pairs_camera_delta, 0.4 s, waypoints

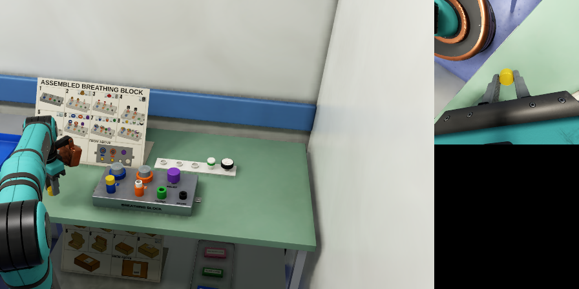R -529 142 1442, -6 82 57, -79 -39 48, 28. Base. Camera 1845, 5 -82 -57

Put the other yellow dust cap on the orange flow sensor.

position x=+173 y=-54 z=-16 rotation rx=-0.3 ry=+6.7 rz=+4.0 grip=-4 | base forward=+0 left=+0 turn_left=+0.0
